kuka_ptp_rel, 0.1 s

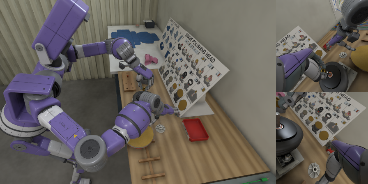R joints 108 53 -73 99 67 -64 25, 603 -202 65, 1 -2 -100, 93 36 0, 96, tips 15 -36 107, 21 129 107, 4 129 109, -12 129 106. L joints 121 19 -71 103 61 -90 59, 531 -52 170, 0 0 -100, -94 34 0, 11, tips 15 -33 124, 24 -59 125, 6 -59 125, -10 -42 58. Torso joints 365. Base. Camera 369 -699 703, 15 75 -65, 98 -17 3

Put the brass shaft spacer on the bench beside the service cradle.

R: PTP_REL {A1 0.99, A2 -0.91, A3 0.41, A4 1.83, A5 -0.38, A6 -2.17, A7 2.38}
R: SET_middle({middle_x 0.0, middle_y 0.9, middle_z -1.4})
L: PTP_REL {A1 -1.22, A2 2.93, A3 0.30, A4 3.45, A5 -0.10, A6 -0.02, A7 0.34}
L: GRIP(0.0)
